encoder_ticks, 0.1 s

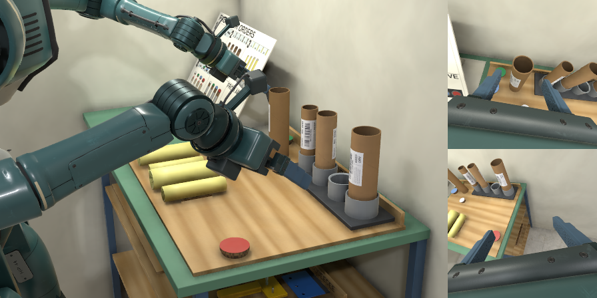R joints -3 66 7 117 -99 54 -15, 474 -328 261, 64 44 -64, 57 -82 1, 110. L joints 68 57 -85 106 24 -57 -104, 592 279 204, 78 7 -62, 10 -99 1, 76. Torso joints 480. Base. Camera 265 -1173 656, 15 91 -38, 98 -17 -3
2012,2801,2125,3379,925,2662,1879,110,2820,2691,1082,3252,2321,1398,862,76,480,0,0,2048

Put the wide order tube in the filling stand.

2015,2801,2122,3377,925,2662,1879,110,2816,2673,1080,3213,2319,1418,856,76,480,0,0,2048
